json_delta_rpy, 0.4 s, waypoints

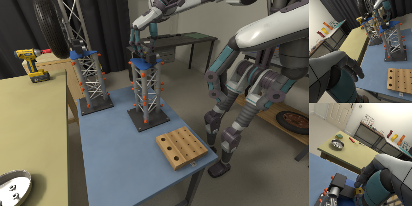R 607 -95 1090, 5 0 -100, 100 -5 5, 17, tips 21 35 154, 34 70 155, 9 74 155. L 562 381 1133, 0 0 -100, -70 71 0, 48, tips 21 -24 153, 34 -92 155, 10 -93 155. Base. Camera 797 528 1283, -29 -75 -60, -93 36 -1

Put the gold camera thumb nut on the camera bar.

{"right": {"position": {"x": -2.2, "y": -0.8, "z": -2.0}, "rotation": {"roll": -0.5, "pitch": 0.1, "yaw": -0.5}, "grip": 0.02, "thumb": {"thumb_x": 3.0, "thumb_y": 14.4, "thumb_z": -3.5}, "index": {"index_x": -2.0, "index_y": -8.6, "index_z": -3.0}, "middle": {"middle_x": -0.4, "middle_y": -7.2, "middle_z": -2.9}}, "left": {"position": {"x": -0.5, "y": -0.8, "z": 0.8}, "rotation": {"roll": 0.0, "pitch": -0.1, "yaw": 0.0}, "thumb": {"thumb_x": -0.2, "thumb_y": -0.1, "thumb_z": 0.0}}, "base": {"forward": -0.1, "left": 0.0, "turn_left": 0.0}}
